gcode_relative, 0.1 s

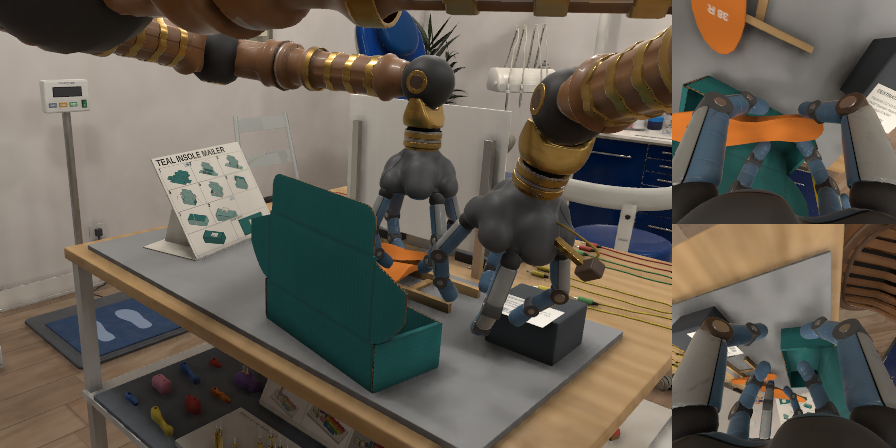R 582 -219 981, 5 34 -94, -60 76 24, 70, tips 0 -45 179, 45 0 179, 0 44 179, -44 0 179. L 655 -9 965, -5 -1 -100, 97 -26 -4, 68, tips 0 41 176, 45 2 176, -2 -47 176, -39 1 176. Base. Camera -35 -683 1308, 59 75 -29, 79 -61 3

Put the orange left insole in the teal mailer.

T1 G91 G1 X0.0 Y0.0 Z0.0 A0.0 B0.0 C0.0 S69.7
T2 G91 G1 X-13.5 Y-4.3 Z0.0 A-0.2 B0.1 C-4.0 S53.3
